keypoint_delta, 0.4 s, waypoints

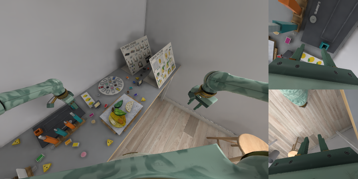R 351 476 273, 1 100 0, -49 0 87, 32. L -447 572 329, -1 100 -1, -88 0 48, 58. Base. Head -8 50. Camera 667, 0 77 64, 100 0 0

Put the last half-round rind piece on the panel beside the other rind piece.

R497499499501500501501500501 L497501499501500501501500501 B479553572
